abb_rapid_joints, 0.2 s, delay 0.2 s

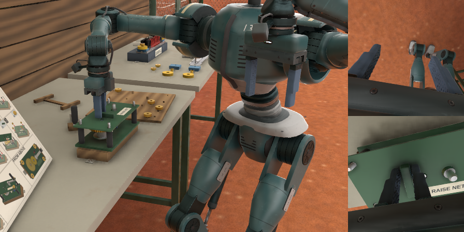R joints 97 63 -101 115 -90 84 111, 407 -276 112, 0 -1 -100, -86 -51 1, 21. L joints 119 62 -93 100 -72 110 -139, 417 322 317, 0 0 -100, 0 -100 0, 80. Torso joints 343. Base. Camera 1093 736 559, -66 -66 -35, -71 70 2
T_ROB_R: MoveAbsJ [96.5,63.1,-101.2,115.1,-89.6,84.3,111.2], vmax, fine, tool0;
T_ROB_R: g_MoveTo 20.6;
T_ROB_L: MoveAbsJ [119.0,61.8,-92.7,100.1,-71.6,109.9,-138.6], vmax, fine, tool0;
T_ROB_L: g_MoveTo 80.0;
Set_torso [343.3];
Set_base [0.0,0.0,0.0];

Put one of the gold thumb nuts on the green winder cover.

T_ROB_R: MoveAbsJ [100.5,63.5,-97.7,115.0,-84.8,89.7,110.7], vmax, fine, tool0;
T_ROB_R: g_MoveTo 25.6;
Set_base [0.0,-0.1,0.0];
